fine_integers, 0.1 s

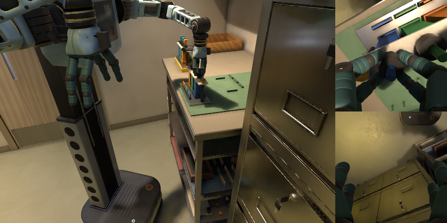R 303 -329 1209, 0 0 -100, 0 100 0, 112, tips 19 -66 131, 19 66 131, -19 66 131, -19 -66 131. L 429 293 1018, 0 0 -100, -1 100 0, 18, tips 18 17 131, 19 -17 130, -19 -17 130, -19 17 130. Base. Camera 605 -694 1402, -29 80 -52, 95 31 -6
30291,-32903,120914,-5,-31392,3,11170,1858,-6585,13116,1857,6569,13122,-1857,6569,13122,-1857,-6569,13122,42909,29329,101799,-206,31393,24,1803,1834,1718,13056,1857,-1704,13040,-1857,-1693,12991,-1857,1655,13046,0,0,0

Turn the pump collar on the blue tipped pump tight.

30278,-32909,120916,-7,-31402,5,11170,1858,-6583,13116,1857,6567,13122,-1857,6567,13122,-1857,-6567,13122,42938,29344,101845,8192,30312,12,2136,1834,2019,13056,1857,-1944,13069,-1857,-1493,13091,-1857,1955,13046,4,-9,0
